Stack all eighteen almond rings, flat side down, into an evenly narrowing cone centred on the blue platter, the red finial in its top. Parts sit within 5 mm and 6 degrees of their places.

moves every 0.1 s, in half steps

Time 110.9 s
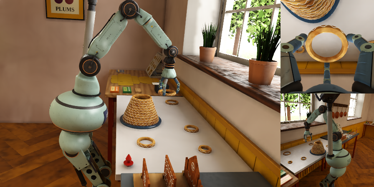C516 R550594604501600500542499591108t500437648i553530647m446530647e485479590

R422458457
R416472454
R410484452
R408492452
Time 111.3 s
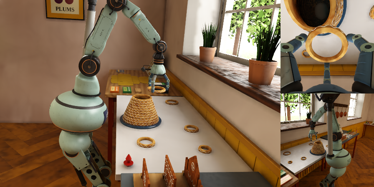C516 R531589594501600500542499591108t500437648i553530647m446530647e468469585

R410498452
R412504452
R427520461
R448536473
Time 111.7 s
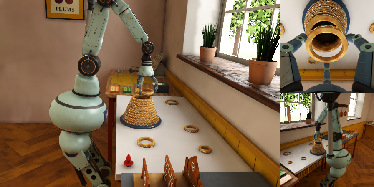C516 R514592585501600500542499591108t500437648i553530647m446530647e455465582

R473540486
R490534495
R498518498
hold
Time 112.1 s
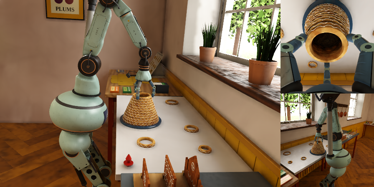C516 R512597583500600500542500591108t500437648i553529647m446530647e459466581

R500500500
hold
R500502500t500506500i487495500m512495500
Rt500502500i496498500m504498500
Rt500499500i501501500m499501500
Rt500497500i503502500m497502500
Rt500496500i503502500m497502500
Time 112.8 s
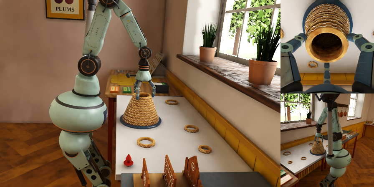C516 R512598583500600500542500591115t500433647i556531646m443532647e459466581

hold
Rt500499500i502502500
Rm499501500
R500496500
R502478502t500500499
R505460507m500501500
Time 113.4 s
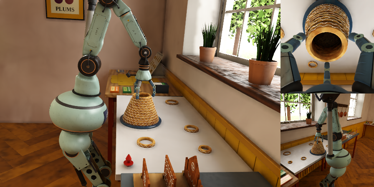C516 R512596584500600500542500591118t500432647i558533646m442533647e457465581

R516452526
R532454549
R546474570
R555494583t500501500
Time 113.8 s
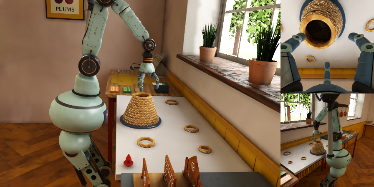C516 R518587593500600499542500591118t500432646i558533646m442533647e455465583

R558504590
R556508589
R556512587
R557518585
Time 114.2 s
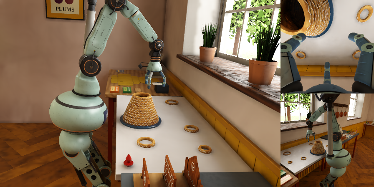C516 R529588610500600499542501591118t500433646i558533646m442533647e468470589

R555528585
R553534585
R553538583
R553542581
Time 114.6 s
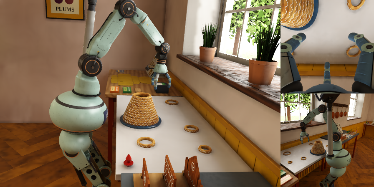C516 R542595631500600499542501591118t500433646i558533646m442533647e482478600

R553546581
R551544579
R553546581
R551544579
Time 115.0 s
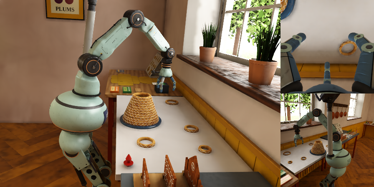C516 R553604649499600499542501591118t500433646i558533646m442533647e494491611

R551544579
R553546581
R553544581
R553548579
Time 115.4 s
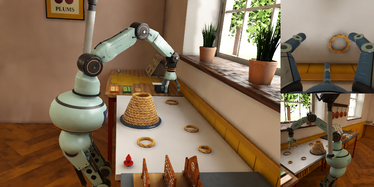C516 R564613667499600499542501591118t500433646i558533646m442533647e502509623

R546556570
R539564558
R525562536
R513554517
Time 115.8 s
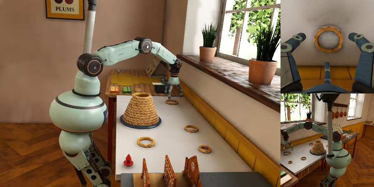C516 R572626679499600499542501591118t500433646i558533646m442533647e508531631

R504532504
hold
hold
hold
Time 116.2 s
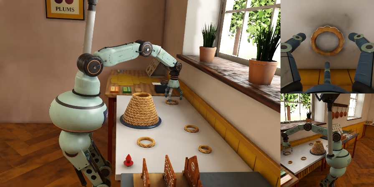C516 R572630680500600500542500591118t500433646i558533646m442533647e508533632

R502504500
R502508500
R502510500
R502510500
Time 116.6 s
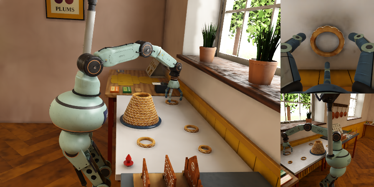C516 R573631680500600500542500591118t500433646i558533646m442533647e509535632

R502510500
R502510500
R500510500
R500510500
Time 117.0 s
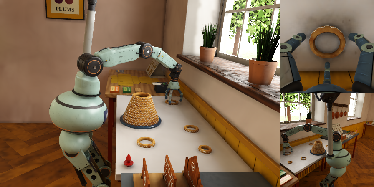C516 R573633680500600500542500591118t500433646i558533646m442533647e509536632

R500510500
R500512500
R500512500
R500510500
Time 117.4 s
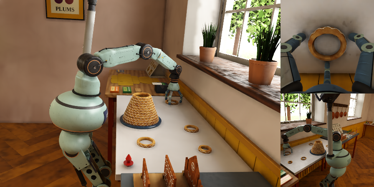C516 R573636680500600500542500591118t500433646i558533646m442533647e509538632

R500508500
hold
hold
Rt500506500i494497500m506497500
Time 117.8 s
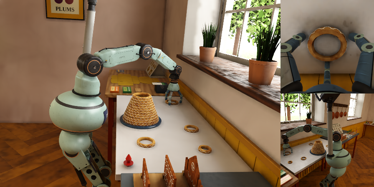C516 R573636680501600500542499591117t500433646i558533646m442533646e509538632

Rt500512500i489494500m511494500
Rt500511500i489494500m511494500
Rt500507500i488494500m512493500
Rt500493500i500500501m512493500
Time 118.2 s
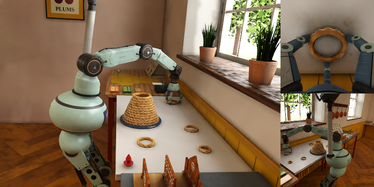C516 R573636680501600501542499591100t500442646i551530646m450529646e509538632

Rt500496501i496497501m503498501
Rt500503501i491494501m507496501
Rt500510501i484491500m513493500
Rt500510500i482490499m516492499
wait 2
